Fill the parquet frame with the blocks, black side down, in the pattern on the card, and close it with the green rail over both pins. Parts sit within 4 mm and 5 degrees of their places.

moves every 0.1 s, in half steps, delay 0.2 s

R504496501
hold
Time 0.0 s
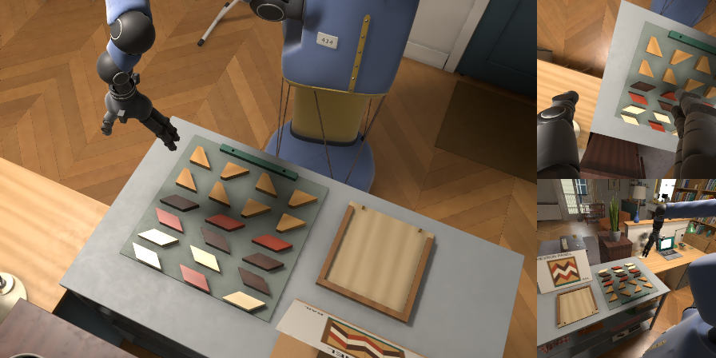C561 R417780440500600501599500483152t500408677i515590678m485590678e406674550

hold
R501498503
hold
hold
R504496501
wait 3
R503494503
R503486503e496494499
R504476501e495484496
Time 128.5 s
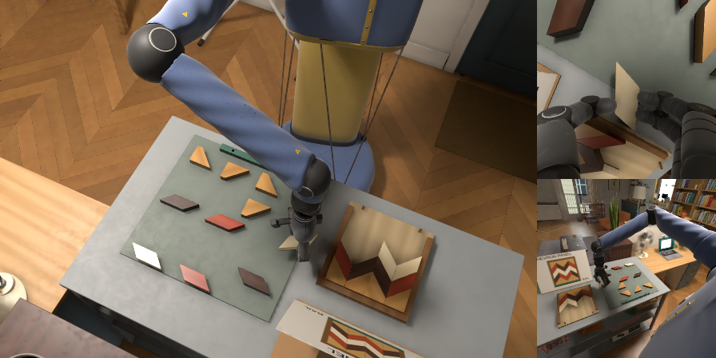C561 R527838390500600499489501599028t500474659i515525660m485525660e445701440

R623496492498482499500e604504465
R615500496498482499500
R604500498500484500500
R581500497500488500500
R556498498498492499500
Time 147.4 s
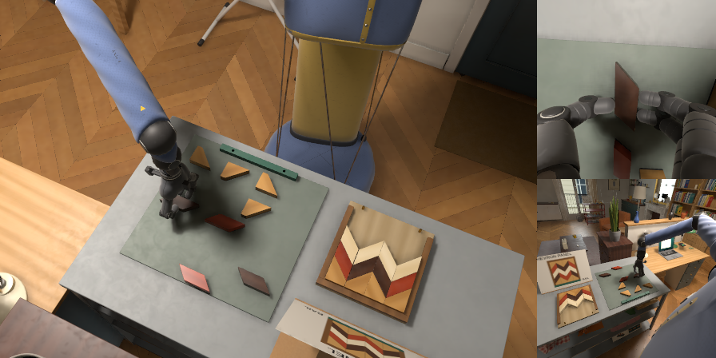C561 R435847425500600499542501591031t500473659i515526661m485526660e381707502

Rt500501498i500497498m500499499
Rt500502498m500498499
R502496501t500503498i500497499
R504478501
R508458501500498500500t500504498m500498499
R518450498i500496499m500497499
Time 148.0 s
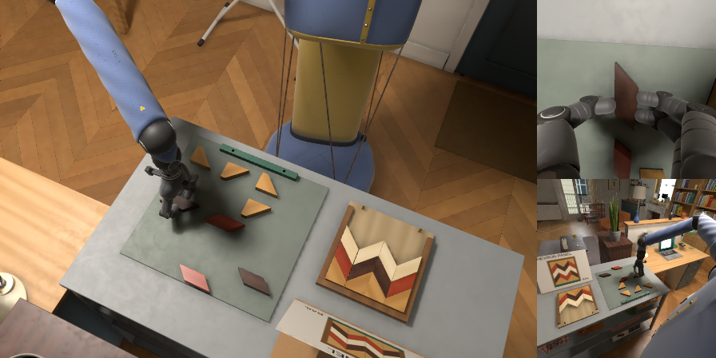C561 R435847425500600500542501591029t500473658i515524660m485524660e381707502

R534456496500496500500t500505499e511480483
R560474489500492500500e522486461
R584490483502488501500t500506497i500495498m500495498e531498441
R605498479502486501500e546500421
R617498475500486500500e555502414
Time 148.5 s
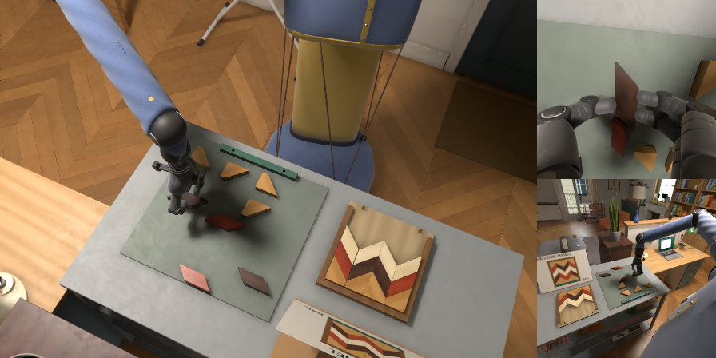C561 R445838423500600499537501593028t500473659i515524660m485524660e383702500

R623496475500484500500e559504414
R625496476500484500500e566508414
R627496477500484500500e569504415
R627498477500484500500e572506419
R626496474498484499500e583506419
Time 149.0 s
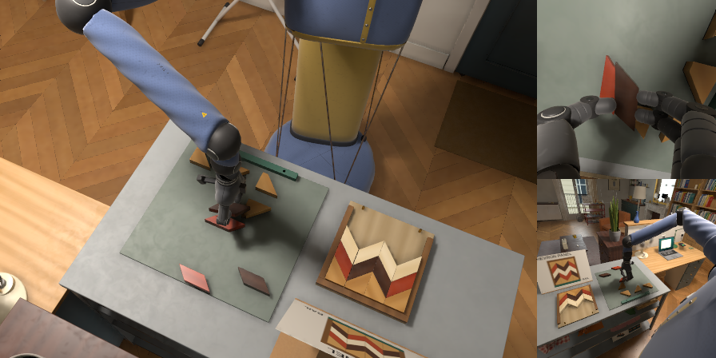C561 R477838416499600500523500597028t500473659i515524660m485524660e399702476

R626498474500484500500e586506422
R627494472500482500500e586508428
R628496475498482499500e591510432
R625498476498484499500e593508438
R626498474501484498500e601512440
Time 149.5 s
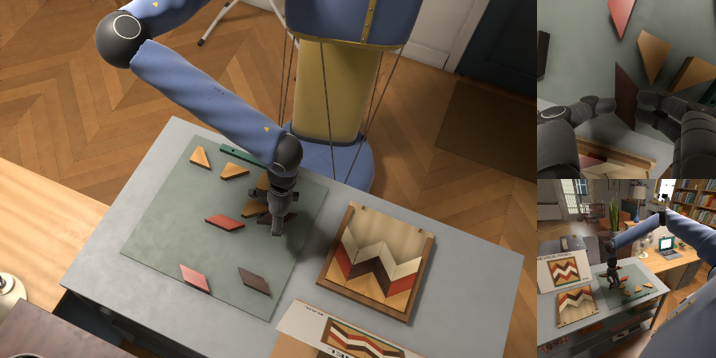C561 R512838408499600500507500600028t500473659i515524660m485524660e424703452

R626498474500484500500e605512445
R626494474498484499500e605508451
R628496475498484499500e610508455
R628496475498484499500
R625498476498484499500
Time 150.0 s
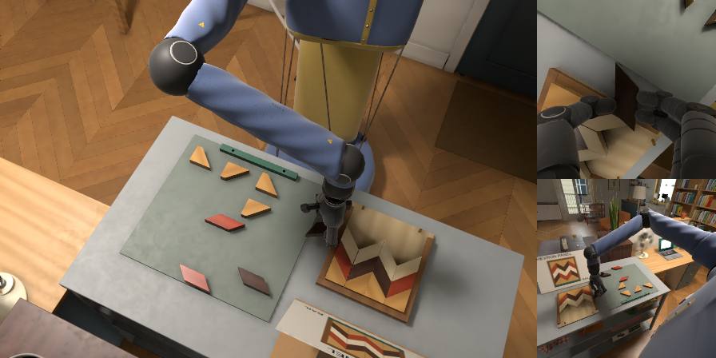C561 R547838400500600500492500600028t500473659i515524660m485524660e453705436

R625498476498484499500
R626498474498482499500e616508477
R626498474498484499500e619504482
R619498476498486499500
R609498480498486499500
